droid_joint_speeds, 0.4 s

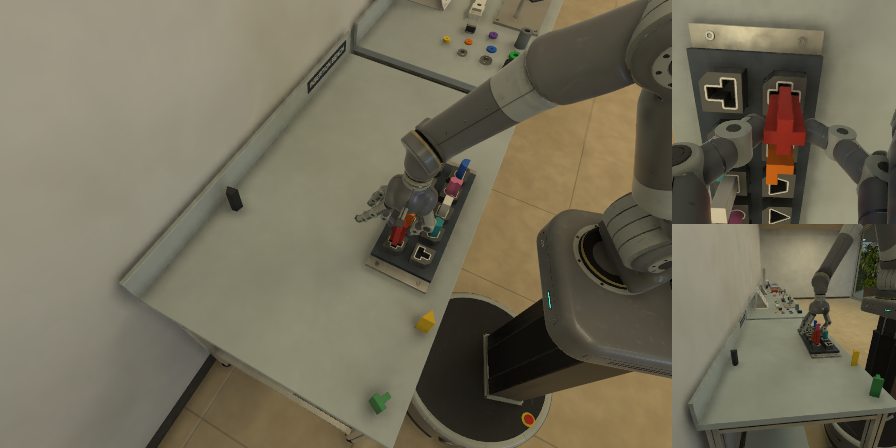R joints -12 27 -30 131 20 33 -32, 440 -103 140, -1 0 -100, 96 -29 -1, 28, tips 0 -26 175, 30 102 174, 0 25 177, -30 94 176. Torso joints 882. Base. Camera 537 410 927, 7 -52 -85, -98 -19 3

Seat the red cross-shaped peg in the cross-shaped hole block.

[0.04, 0.02, 0.05, 0.03, 0.07, -0.08, -0.03, 0.91, 0.000, 0.000, 0.000, 0.000, 0.000, 0.000, 0.000, 0.000, 0.000, 0.000, 0.000, 0.000, 0.000, 0.000, 0.000, 0.000]
